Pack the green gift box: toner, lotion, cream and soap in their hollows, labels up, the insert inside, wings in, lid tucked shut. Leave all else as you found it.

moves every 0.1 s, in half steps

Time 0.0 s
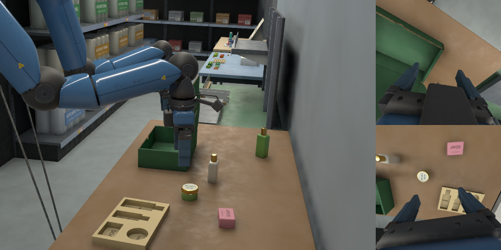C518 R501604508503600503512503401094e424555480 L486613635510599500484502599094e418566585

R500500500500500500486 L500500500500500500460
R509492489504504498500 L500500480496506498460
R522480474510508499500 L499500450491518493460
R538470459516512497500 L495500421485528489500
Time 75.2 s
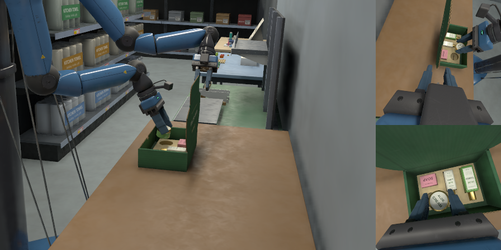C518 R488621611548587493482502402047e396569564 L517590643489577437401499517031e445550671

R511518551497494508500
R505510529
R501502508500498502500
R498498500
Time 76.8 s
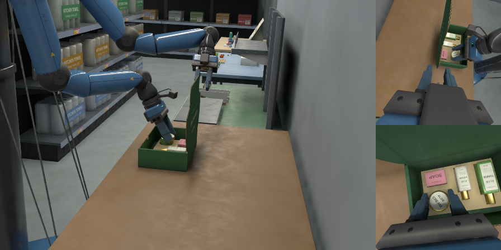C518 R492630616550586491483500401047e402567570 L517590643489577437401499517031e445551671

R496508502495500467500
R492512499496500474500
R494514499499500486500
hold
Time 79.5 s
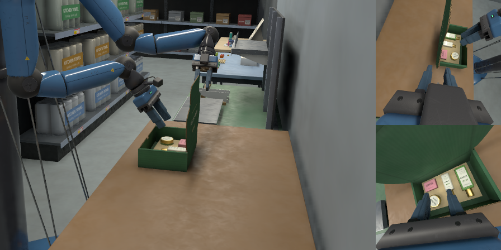C518 R486611602558581506465531411034e385570556 L517590643489577437401499517031e445551671

R507442420546536520500
R513442421544536522500
R516444419544534526500
R516444419543534530500
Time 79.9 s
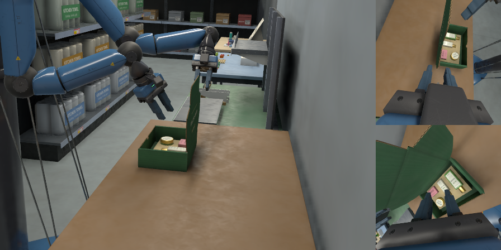C518 R488598584547585522438550439032e385570557 L517590643489577437401499517031e445551671

R518448417543536534500
R522456416543536538500
R530466416542536544500
R537476421544536550500
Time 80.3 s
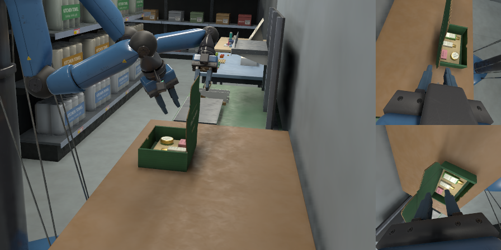C518 R493588566531586540413543476032e402568555 L517590643489577437401499517031e445551671

R542494434543536554500
R545508448539534556500
R539514465530526547500
R530516481519518534500
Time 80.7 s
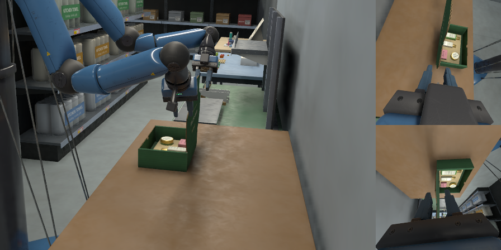C518 R502589554510579561401507508032e423561544 L517590643489577437401499517031e445551671

R515510493510510517500
R504502500
hold
hold
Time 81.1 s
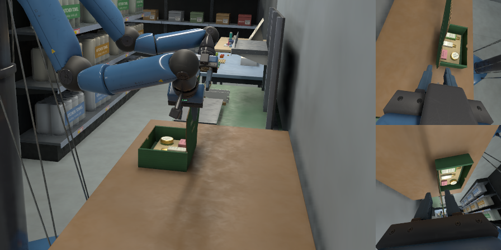C518 R504590553507576564401499512032e426559543 L517590643489577437401499517031e445551671

hold
hold
R501516512500502500494 L497516488500498500494
R500530526498506498500 L494530475
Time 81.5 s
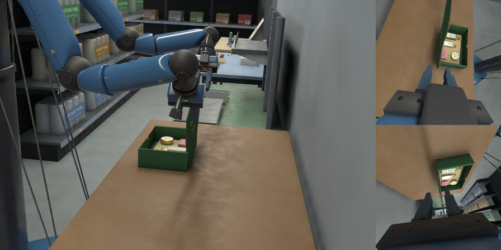C518 R504591554508577564401499513032e425560543 L517591642489577437401499516031e444551671

R499534530 L493536469500498498500
R501532530 L495534471
R501532528 L495532471
R502528524 L496528476
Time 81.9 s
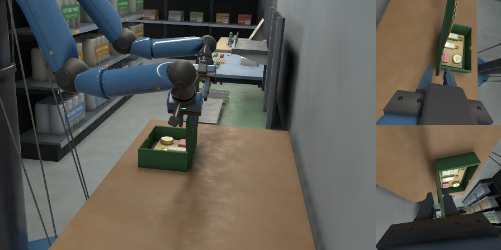C518 R504599560509577563401500515026e423562546 L516599635490577437401500515025e442553668

R503518512 L497518486
hold
R500498500500500500497 L500498500
R498498500500500500494 L500498500500500500494
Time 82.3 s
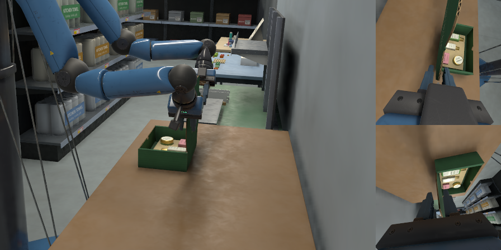C518 R505601562509577563401500515026e422562547 L516601634490577437401500515025e441553667

hold
L500500500500500500494
R500500500500500500494
L500498500500500500496
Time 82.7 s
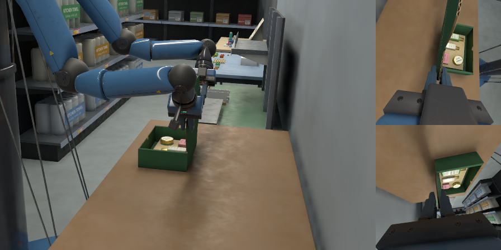C518 R505601562509577563401500515014e422562547 L516601634490577437401500515013e442553667

R500500500500500500495
L500498500500500500497
R500498500500500500497
hold
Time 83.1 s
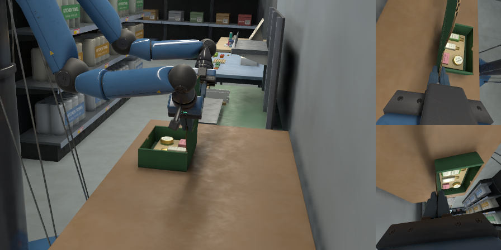C518 R505601562509577563401500515006e422562547 L516601634490577437401500515006e442553667

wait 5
R498496500
hold
hold
hold
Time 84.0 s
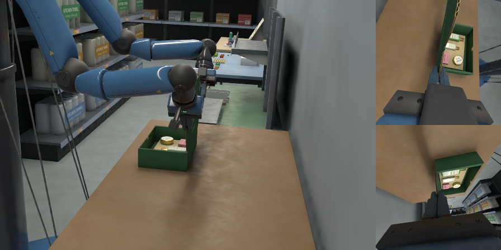C518 R505601562509577563401500515006e422562547 L516601634490577437401500515006e442553667

R496498502502508500500 L496500502500490500500
R494498501502520500500 L494500501500480500500
R490498503500530498500 L488500501500472498500
R488498503500538498500 L486500501500462498500
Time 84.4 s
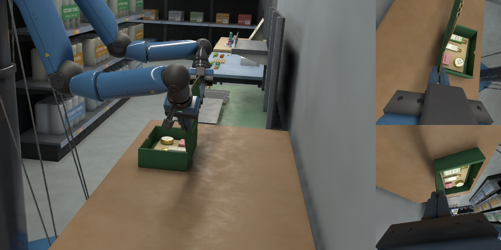C518 R504601562518577561404500528006e416564548 L515601634499577436400500502006e435557667

R486498505500544500500 L484500499500454500500
R485498507500548500500 L484500497498450500500
R487498511500550498500 L484500495498450498500
R489500511500552498500 L485500493500450498500
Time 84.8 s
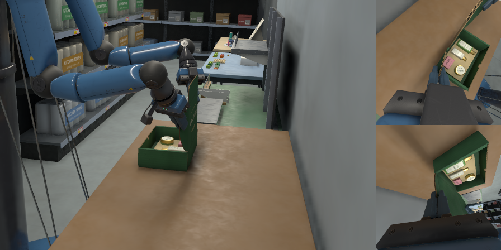C518 R501601563539577551420501560006e401568553 L512601634522576439406501466006e419565666

R489500513500552498500 L485500489500450500500
R489500515500552498500 L485502489500448500500
R489500515500550498500 L485502487498448498500
R489500515500550496500 L485502487499450494500
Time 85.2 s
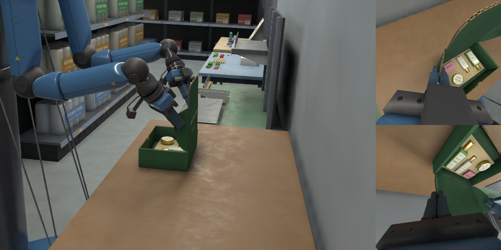C518 R498601566556576532449501586006e387570557 L508601632545576452426501432006e403569664

R488502517501550490500 L483504488497452492500
R486504517501550486500 L481506488495452487500
R484506517501548484500 L479508488495452486500
R484506517504546482500 L479510488493452485500
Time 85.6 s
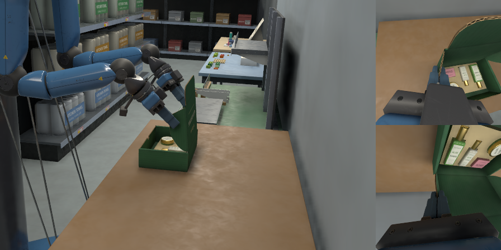C518 R495602569571570508486503599006e374569556 L505602630566569471457503410006e389570665

R482508516504542476500 L479512490490458479500
R481512514503536472500 L477516492488466473500
R477516512501524468500 L474520496491476471500
R477518510499516466500 L474522498491484469500
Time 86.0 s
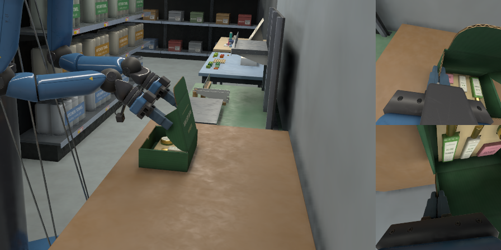C518 R491604572584553489513501599006e367567550 L500604628584553486483501402006e378569670

R479520508499508468500 L478522500493490469500
R484518504498502474500 L482522500496496474500
R486518503498502478500 L484520501498500478500
R488516503498502480500 L486520501498502480500
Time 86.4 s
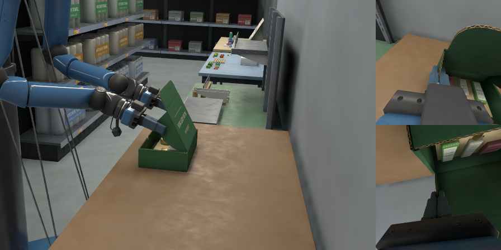C518 R487608573593534485516499599006e365566545 L495608629594533487487499401006e373568674

R490516501498500480500 L488520499498500482500
R490516501496500482500 L490520499498500482500
R492516501496500484500 L492518499498500482500
R494512499497500486500 L494516501497500486500
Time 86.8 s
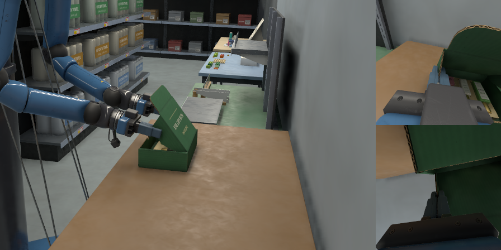C518 R484612574597519485516500599006e366566544 L493611629597518486486499401006e373568674

R496510500499500488500 L496514500499500488500
R500506500501500492500 L498510500
R502502500
hold
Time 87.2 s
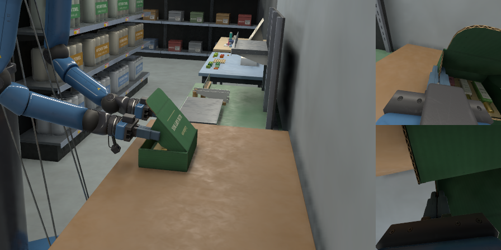C518 R483613574598512485515499599006e368567545 L492613629598512486486499401006e374568674

hold
R502500500500502502512 L502504500500500500500
hold
R502498500500500500500
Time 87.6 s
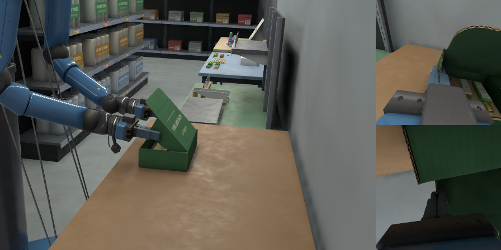C518 R483613574598513484516499599006e368567545 L492613629598512486486499401006e374568674

hold
hold
hold
R492500501 L502502498
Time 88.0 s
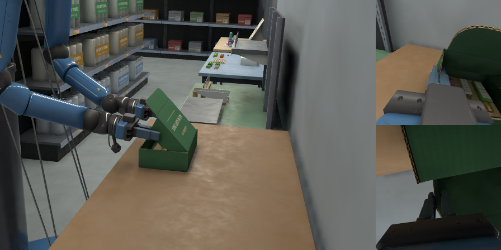C518 R483613574598512484516499599018e368567545 L492613629598511486486499401006e374568674

R469496505
R449488509496498502500
R442474517489496507500
R447456525483490512522
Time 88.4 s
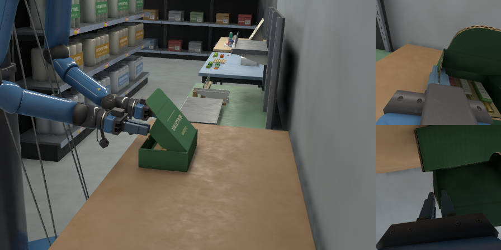C518 R473609577598515486514505599018e365565537 L492613629598512486486499401006e375568674

R458438536472484520500
R468428543463480527500
R481428548461478529500
R496432548461476529500
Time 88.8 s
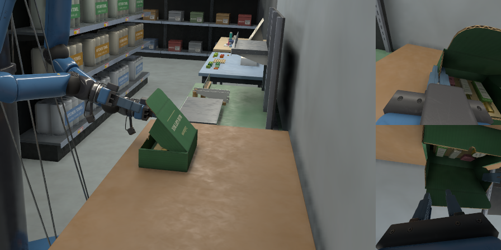C518 R466593587594532494495531595040e364561526 L492613629598512486486499401006e375568674

R510438547461476531500
R524446546461474531500
R534454545461472531500
R542462544461468535500
